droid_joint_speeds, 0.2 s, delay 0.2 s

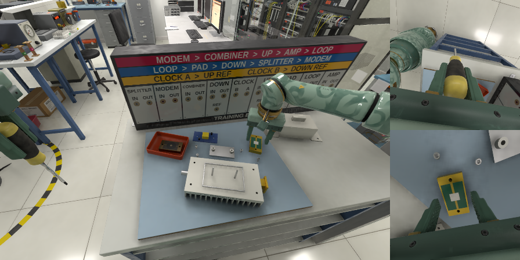R joints 92 48 -94 87 -124 98 34, 537 -297 49, -1 0 -100, 41 91 0, 56. L joints 159 57 -135 119 152 -102 173, 394 291 265, 0 0 -100, 100 4 0, 29. Torso joints 303. Base. Head -7 44. Camera 161 -10 492, 71 -9 -70, -12 -99 0

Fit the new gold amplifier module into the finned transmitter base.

[-0.04, -0.01, 0.00, -0.02, 0.00, -0.04, 0.01, 0.49, 0.00, 0.00, 0.00, 0.00, 0.00, 0.00, 0.00, 1.00, 0.000, 0.000, 0.000, 0.00, 0.00, 0.00]
